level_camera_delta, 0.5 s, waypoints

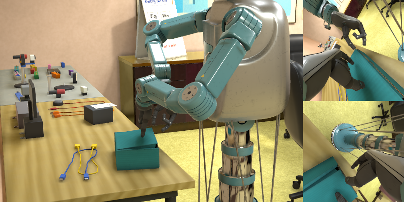R 20 527 1843, -48 66 -58, 80 60 1, 19, tips 15 23 124, 16 71 126, 6 43 74. L -43 521 1757, -17 98 0, 4 0 -100, 44, tips 15 -6 125, 15 -87 126, 6 -44 74. Base. Camera 1416, 0 23 97, 100 2 0

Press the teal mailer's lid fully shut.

R500500500500500500501t500499501i500500500m500500500 L501508501500500500499t500500500i500500500m500500500 B500500500
